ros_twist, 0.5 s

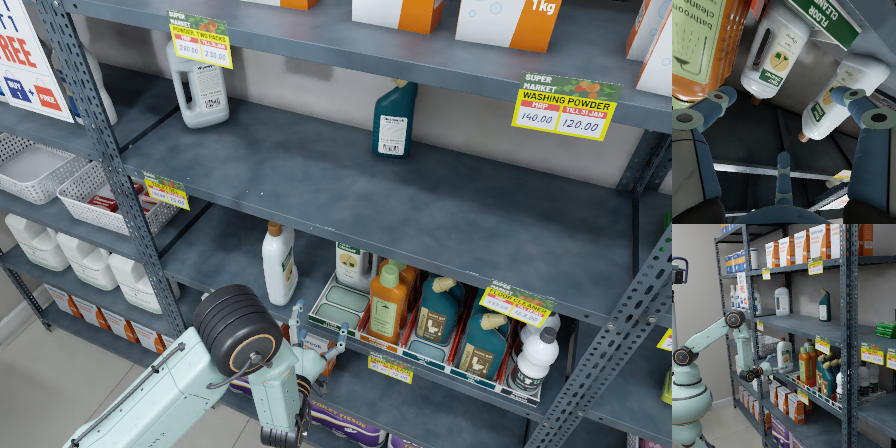R 536 -141 137, 98 20 1, -20 98 0, 115, tips 0 -66 147, 57 33 147, -57 33 146. Base. Camera -38 -455 1071, 66 30 -69, 41 -91 0

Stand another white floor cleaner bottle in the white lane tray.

twist: {linear: {x: 0.000, y: 0.000, z: -0.001}, angular: {x: 0.00, y: 0.00, z: 0.00}}
gripper: {position: 0.116}
thumb: {thumb_x: 0.000, thumb_y: 0.000, thumb_z: 0.000}
index: {index_x: 0.000, index_y: 0.000, index_z: 0.000}
middle: {middle_x: 0.000, middle_y: 0.000, middle_z: 0.000}
cmd_vel: {linear: {x: 0.000, y: 0.134}, angular: {z: 0.000}}
